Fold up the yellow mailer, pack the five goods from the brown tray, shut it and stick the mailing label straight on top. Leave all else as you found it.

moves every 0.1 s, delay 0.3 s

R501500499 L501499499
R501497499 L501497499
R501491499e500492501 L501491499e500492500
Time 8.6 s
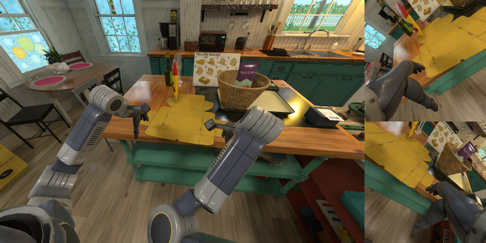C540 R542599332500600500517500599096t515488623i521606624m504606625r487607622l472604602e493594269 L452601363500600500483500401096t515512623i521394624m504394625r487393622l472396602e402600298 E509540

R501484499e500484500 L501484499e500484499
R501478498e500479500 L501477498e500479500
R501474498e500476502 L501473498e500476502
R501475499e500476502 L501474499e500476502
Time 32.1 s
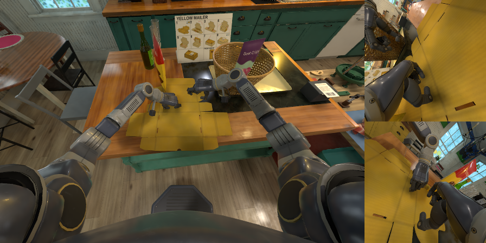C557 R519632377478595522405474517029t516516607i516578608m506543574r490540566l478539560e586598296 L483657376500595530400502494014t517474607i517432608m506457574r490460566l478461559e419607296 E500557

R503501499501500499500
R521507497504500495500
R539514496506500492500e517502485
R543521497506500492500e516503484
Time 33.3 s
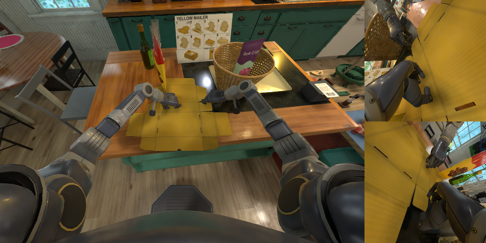C557 R542654377493595530402488515029t516516607i516578608m506543574r490540566l478539560e590605287 L483657376501595530400503494014t517474606i517433608m506457574r490460566l478461559e419607296 E500557

R496501499
R496494499t502499500e503496502
R495486499 Lt500501501i500498501
R494481499500500501500
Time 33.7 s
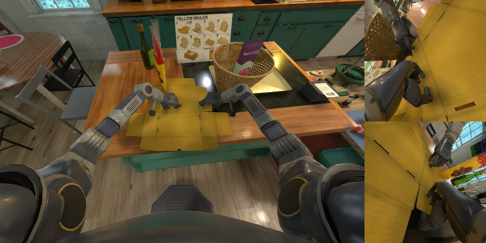C557 R539658378494595531402489515029t515516607i516578608m506543574r490540566l478539560e588606288 L483657377501595530400503494014t517474606i517433608m506457574r490460566l478461559e419607296 E500557

R493482499
R491483499t501501500
R489484499
R487486499
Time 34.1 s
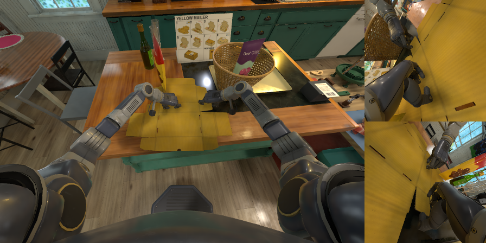C557 R537653377493595531402488515030t516515607i516578608m506543574r490540566l478539560e589604288 L483657376500595530400502494014t517474606i517432607m506457574r490460566l478461559e419607296 E500557

R489489499
R500494498500499502500t501502499
R513501498500499504500
R522512499500498506500
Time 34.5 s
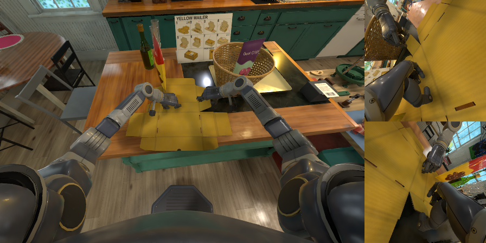C557 R534646378493595531402488515031t516515607i516578608m506543574r490540566l478539560e590602289 L483657377500595530400502494014t517474606i517432607m506457574r490460566l478461559e418607296 E500557

R523518500500498508500t499500500
R514513499t499499500e499503498
Re501498501 Li499498502
R500500500500500500500
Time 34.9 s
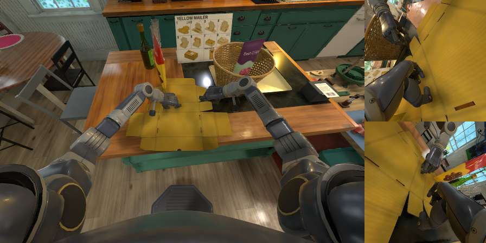C557 R539648377486594530403481512029t517517607i516578608m506543574r490540566l478539560e590605287 L483657376500595530400502494014t517474606i517432607m506457574r490460566l478461559e419607296 E500557

hold
hold
R496512499
R492522499 Li499499502
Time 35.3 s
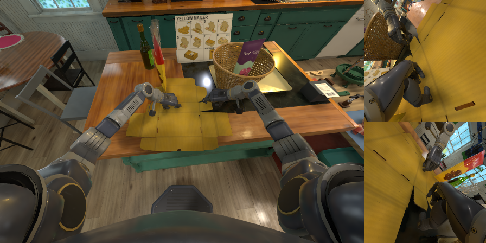C557 R542651377482594530403478512029t516516607i516578608m506543574r490540566l478539560e590605287 L483658376500595530400502494014t517474606i517432607m506457574r490460566l478461559e419607296 E500557

R487516499500500499500
R485504500500501498500
R484499499
R485494499
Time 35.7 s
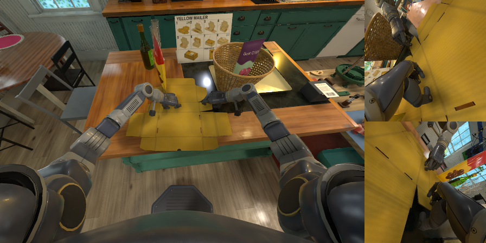C557 R540656377482594530403478512029t516516607i516578608m506543574r490540566l478539560e588606287 L483658376500595530400502494014t517474606i517432607m506457574r490460566l478461559e419607296 E500557

R488486499 Lt501500501
R489479499e505492505
R487477499
R484479500500500501500
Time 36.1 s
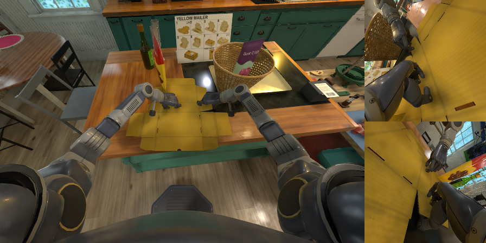C557 R533655377484594530403480513029t516516607i516578608m506543574r490540566l478539560e586607288 L483658376501595530400503494014t517474606i517432608m506457574r490460566l478461559e419607296 E500557

R480482500498501505500
R477484500497502509500t499500500
R477491500496502511500 Li500498502
R479498500496502511500
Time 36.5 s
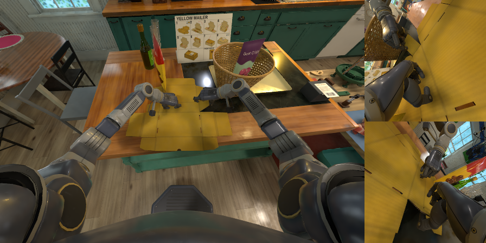C557 R528647377484594530403479513030t516516607i516578608m506543574r490540566l478539560e587604290 L483657376501595530400502494014t517474606i517432608m506457574r490460566l478461559e419607296 E500557

R480503500496502510500
R482507500496503510500
R486511501496503511500
R489513500495502510500
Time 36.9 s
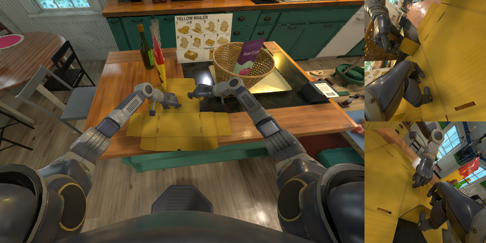C557 R516643377469592525408464518030t515516607i516578608m506543574r490540566l478539560e582607291 L483657376501595530400503494014t517474606i517432608m506457574r490460566l478461559e419607296 E500557

R493513500496502509500t501500500 Lt501500500
R495512500497502508500
R497510500498502505500
R498507500499501502500 Li499499502
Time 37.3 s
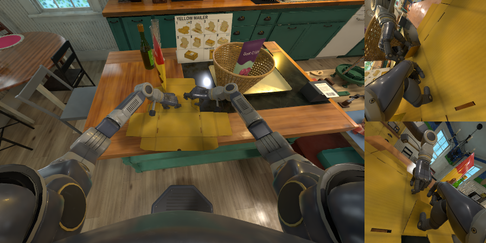C557 R510647378456587520416452524030t515516607i516578608m506543574r490540566l478539560e576610291 L483657376501595530400503494014t517474606i517432608m506457574r490460566l478461559e419607296 E500557

R499505499499500501500
R500500499500500500500
R505487499502498494500e511493503
R509475498504496488500e519486506
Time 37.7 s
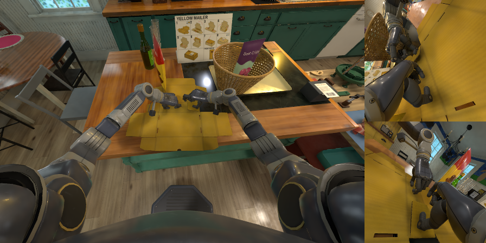C557 R509651378450585519420447527029t516516607i516578608m506543574r490540566l478539560e574611291 L483658376501595530400503494014t517474606i517432608m506457574r490460566l478461559e419607296 E500557

R510470498504495486500e519482508
R508469498503496486500e516479510
R505469498503497485500e514476512
R504472498502497486500e511475514
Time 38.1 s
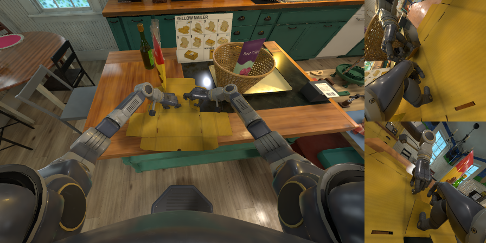C557 R512644378460589520413456522030t516516607i516578608m506543574r490540566l478539560e580606293 L483657376501595530400503494014t517474606i517432608m506457574r490460566l478461559e419607296 E500557

R502483499501498492500
R501494500500500497500
hold
R499500499
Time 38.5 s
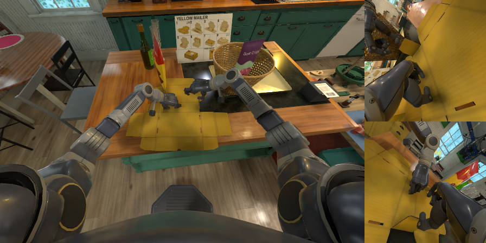C557 R515633377477595521405473517030t516516607i516578608m506543574r490540566l478539560e585599296 L483657376501595530400503494014t517474606i517432608m506457574r490460566l478461559e419607296 E500557

hold
hold
hold
Rt501507499i501493500 L494493498t500509503i499490502
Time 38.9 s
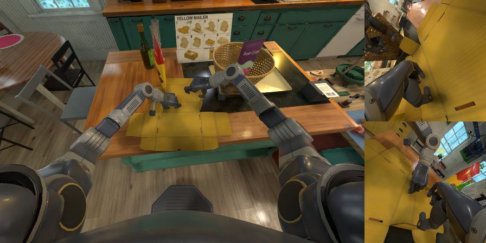C557 R515632377480596521404476517030t516516607i516578608m506543574r490540566l478539560e586597297 L483657376501595530400503494014t517474606i517432608m506457574r490460566l478461559e419607296 E500557

R498500499501499499500t500505500i500498500 L486481498499500500500t499513502i498485502
R491501498503497493500t500508499i501493498m500500498r500500498l501500498 L472479500500498498500t498510500i499489499
R483502496505496487500t500502500i500495500m500501500r500501500l501500500 L458486500501497496500t499503499i500497498e480499488
R479505495506495485500m500500501r500500501 L449492500501496495500i500502498e480500486
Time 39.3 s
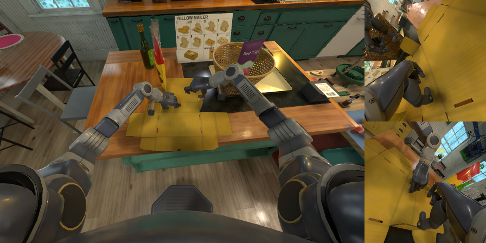C557 R515632377480596522404476516023t517520606i516574608m506543574r490540566l478539560e585597297 L480654376501596529400502494025t517481608i516424610m506457574r490460566l478461559e417606295 E500557

R482512496506495486500t501500500i500497501m500500501r500500501l500500501 L447495501500496495500e484500487
R490528498504497492500t500502500 L452504501500497496500e489501490
R499544499t500503500 L460514500500498497500i500501500
R502547498500500500500t500506499i501493498m500500498r500500498l500500499 L478519500
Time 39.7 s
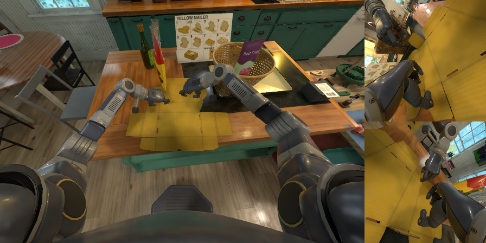C557 R509634376496596527401493509019t517523606i517569608m506544574r490540566l479539559e583593301 L463650377505595530401508489030t516484607i516421608m506457574r490460566l478461559e410607290 E500557

R502540499t500502500i500499500m499500500r499500500l501500500 L495519499
R502528499t501503499i501497499m500500499r500500499e493508497 L502512498
R501517498t500499501i499503501m500500501r500500501l500500501
R500508499
